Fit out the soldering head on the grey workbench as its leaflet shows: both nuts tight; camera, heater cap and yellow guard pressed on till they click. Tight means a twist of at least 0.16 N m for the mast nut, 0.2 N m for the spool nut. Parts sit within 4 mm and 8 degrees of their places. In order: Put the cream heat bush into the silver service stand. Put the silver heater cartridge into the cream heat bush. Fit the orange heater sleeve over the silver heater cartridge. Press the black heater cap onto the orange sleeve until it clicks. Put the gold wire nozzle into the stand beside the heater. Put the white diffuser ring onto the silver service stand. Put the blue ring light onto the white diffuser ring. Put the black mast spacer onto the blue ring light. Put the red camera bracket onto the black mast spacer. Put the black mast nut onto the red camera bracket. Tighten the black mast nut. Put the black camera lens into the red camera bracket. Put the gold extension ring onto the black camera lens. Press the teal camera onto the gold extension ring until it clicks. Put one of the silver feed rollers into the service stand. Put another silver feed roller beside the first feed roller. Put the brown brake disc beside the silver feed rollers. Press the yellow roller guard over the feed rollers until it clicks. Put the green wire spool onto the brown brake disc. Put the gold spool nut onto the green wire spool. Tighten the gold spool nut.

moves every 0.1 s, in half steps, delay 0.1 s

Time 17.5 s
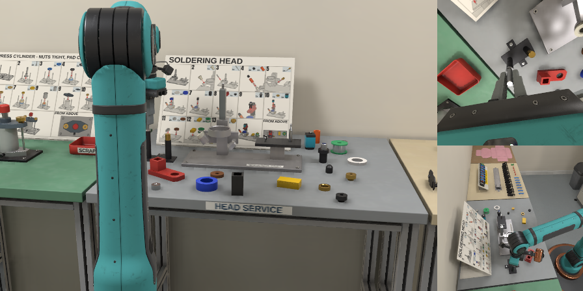C517 R450593609500600500586500449011

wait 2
R502484498
R502468498
R502438498
R502410498
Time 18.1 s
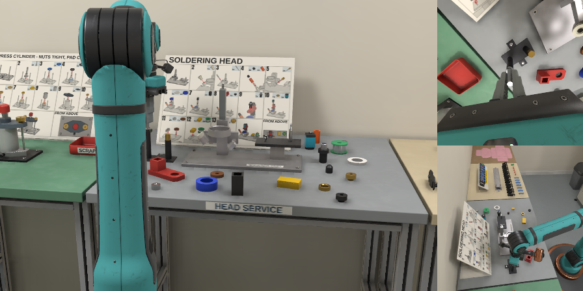C517 R450591609500600500586500449011

R501388496
R503382495501500496500
R512396491498494484500
R525420484496486472500
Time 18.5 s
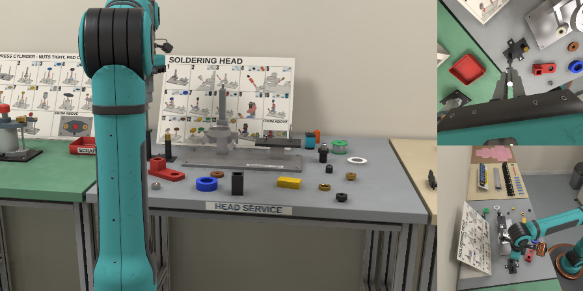C517 R450575609501600500586499449011

R538452479491480461500
R546476475490476457500
R546494477488476456500
R543506482486474454500
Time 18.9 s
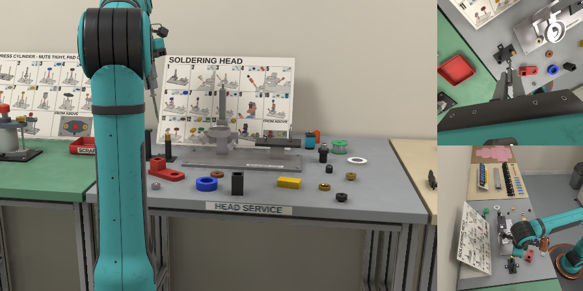C517 R456567606522597497589478461011

R542514486486476454500
R541518491484476455500
R539520491482476455500
R538520494482478455500
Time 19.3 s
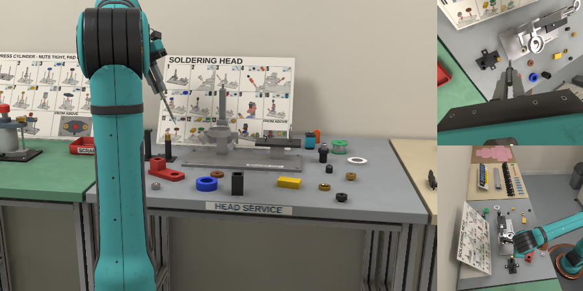C517 R461570605542590494586458473011

R536524494482480459500
R536528494484486467500
R534528494489490478500
R527526494
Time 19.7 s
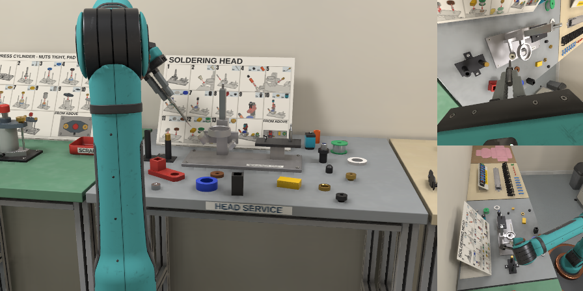C517 R467574604561579491578438486011

R518518496
R509508496
hold
hold
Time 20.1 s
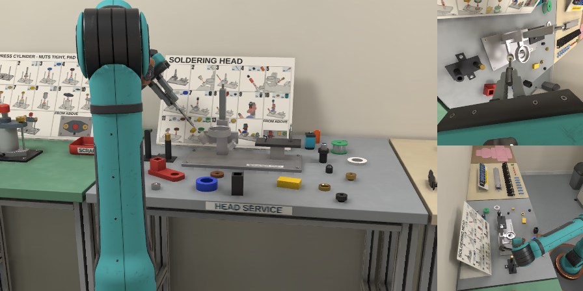C517 R470577604564577490576436489011

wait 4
R503500497500502500500
R507506496
R515514495
R521524493
R523524493
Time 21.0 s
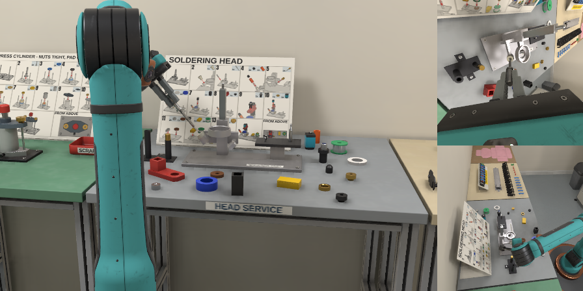C517 R471578604564577490576436488011

R523524495
R525526494
R531534493
R539542491
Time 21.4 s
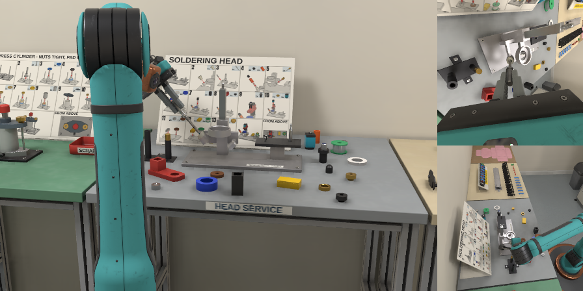C517 R475583603564577490576436488011

R543548490
R543548490
R537542492
R529532491
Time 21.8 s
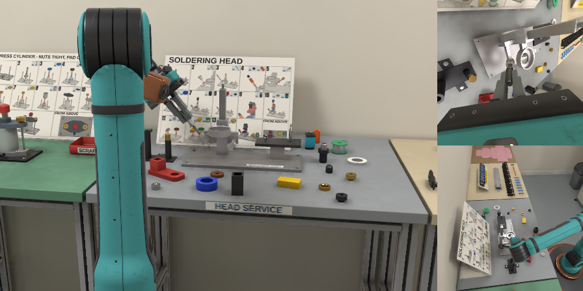C517 R480589602563577490576436488011

R521520493500500498500
R509512496498500492500
R503506497498500484500
R498504498497500478500
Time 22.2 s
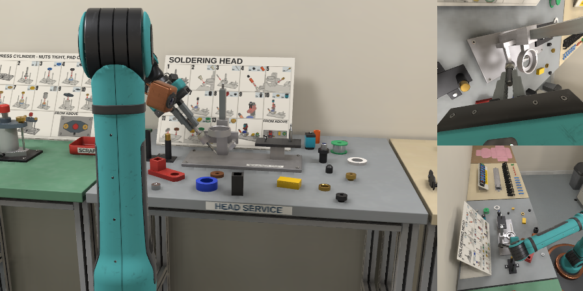C517 R484594601564576489575435488011

R495502497497500476500
R495502497498500482500
hold
hold
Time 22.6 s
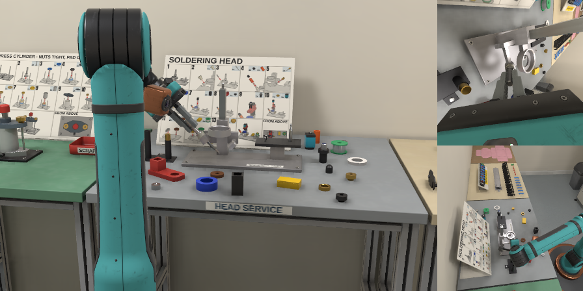C517 R483595601573567488567426490011

hold
hold
R502500498500500500510
R502498498500500500508
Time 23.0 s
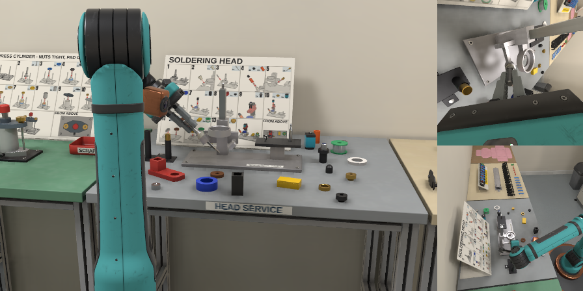C517 R483595601574567488566425490011

hold
R502496498
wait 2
R491490498
R480480501
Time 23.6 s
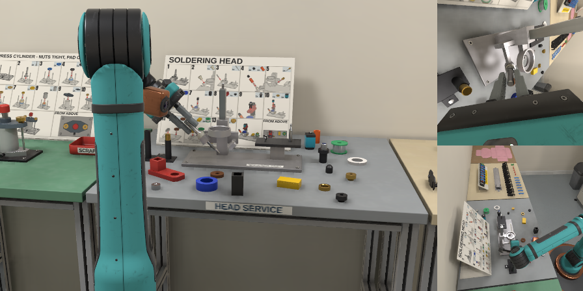C517 R483595601574567488566425490019

R462462503
R448446506
R452432505503502505500
R466420504508506508500
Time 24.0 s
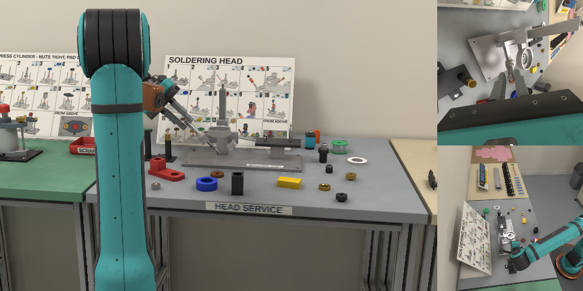C517 R478590602574567488566425490019

R504410499514510515500
R542402495517512519500
R582410490517514523500
R610426487517516523505
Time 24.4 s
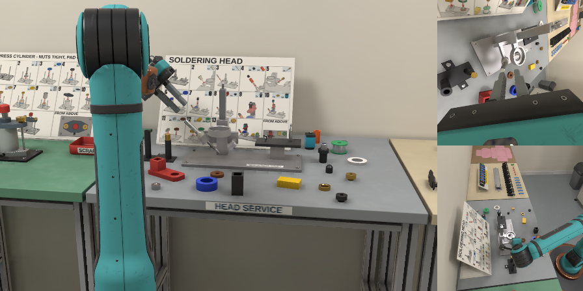C517 R476578603569572489570430483019

R628450487518516525500
R638470491518518525500
R643486496516518525500
R646496502516518525507
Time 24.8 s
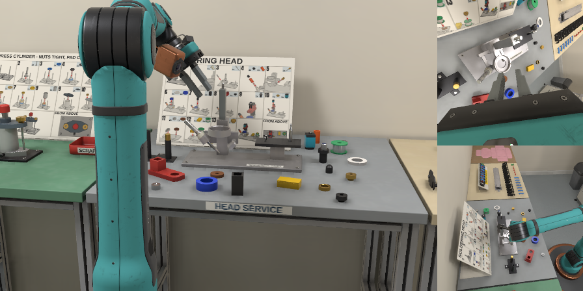C517 R494569601558581491576442471024

R647502508515520523500
R647508514515520523504
R645510525517524521500
R643514533515524521500
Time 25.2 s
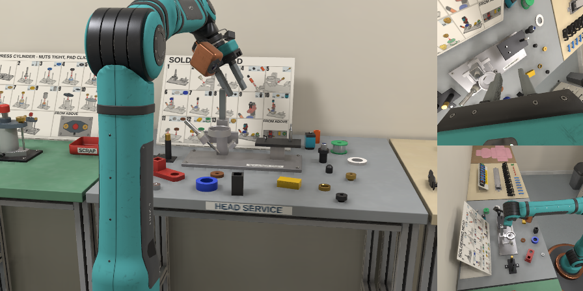C517 R516569603545589492580456459035

R639514542515526521500
R636518549514526524500
R632520558514526524500
R629524563514524526500
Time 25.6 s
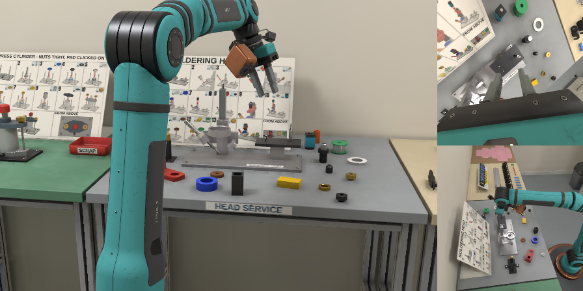C517 R538572609533594494578469445035

R625528570512524526500
R621532573510524526500
R615538581508524527500
R608544588508526527500
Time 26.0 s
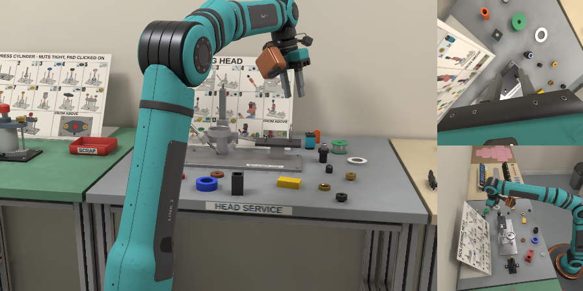C517 R558576619519598497573484434035

R595552595508528525500
R580562601507530521500
R559574606505532515500
R539586602504532509500
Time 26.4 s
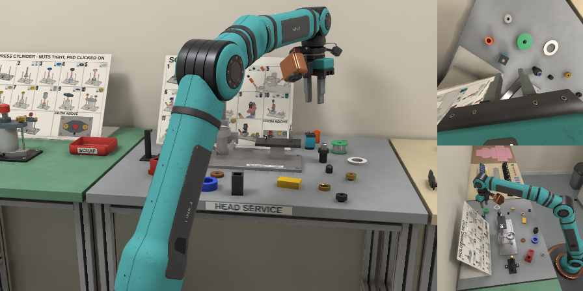C517 R573583633505600499564496423035

R520588588503526505500
R507584568502520502500
R500566543502514500500
R497548523
